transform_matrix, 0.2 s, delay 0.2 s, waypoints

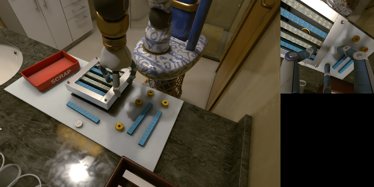R 486 141 100, 0 0 -100, -21 98 0, 62, tips 0 -39 146, 34 19 147, -34 19 147. Camera 722 414 481, -51 -39 -77, -65 76 4
matrix: -0.979 -0.206 0.004 0.486 -0.206 0.979 0.003 0.141 -0.004 0.003 -1.000 0.100; gripper: 0.062; thumb: 0.000 -0.039 0.146; index: 0.034 0.019 0.147; middle: -0.034 0.019 0.147

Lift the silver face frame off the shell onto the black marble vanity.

matrix: -0.981 -0.192 0.005 0.486 -0.192 0.981 0.006 0.141 -0.006 0.004 -1.000 0.082; thumb: 0.000 -0.040 0.146
